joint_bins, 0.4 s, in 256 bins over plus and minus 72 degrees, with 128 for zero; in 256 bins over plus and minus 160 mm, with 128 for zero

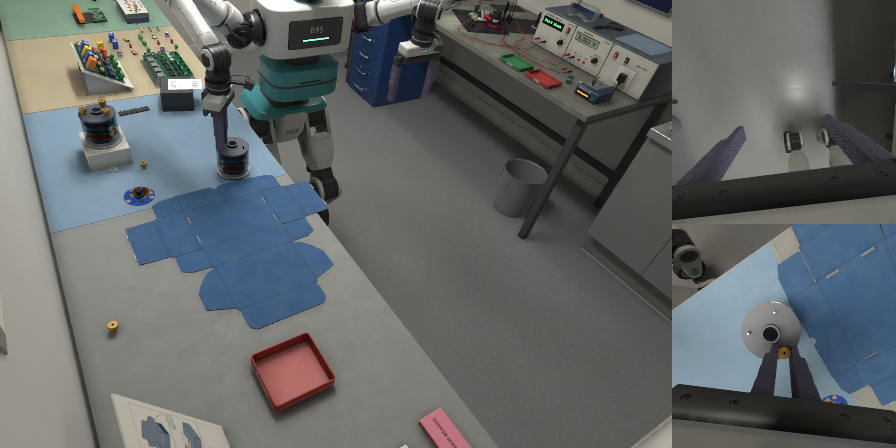R joints -10 133 -6 111 -52 62 142, 376 -424 118, 1 0 -100, 77 -64 0, 18. L joints 122 29 -103 82 -63 97 -129, 491 155 235, 0 0 -100, 0 -100 0, 128. Torso joints 299. Base. Camera 1541 -822 948, -59 44 -68, 50 86 11

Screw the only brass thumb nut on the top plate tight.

128 129 127 128 129 127 134 65 128 128 128 128 128 128 128 255 128 128 128 128
